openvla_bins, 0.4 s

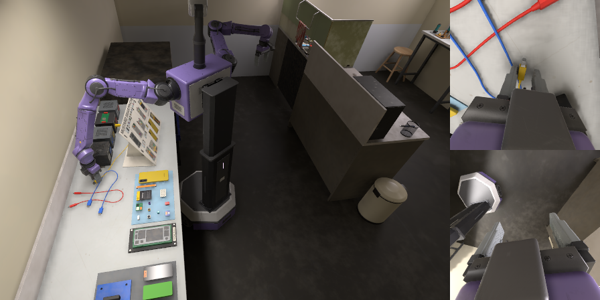R 258 -634 1815, -6 70 71, 69 -49 54, 94. L -708 157 1388, -6 70 71, -85 -41 33, 32. Base. Camera 1154, 6 -70 -71

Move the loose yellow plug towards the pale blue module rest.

128 128 128 128 128 128 255 126 126 128 128 128 128 86 128 128 128
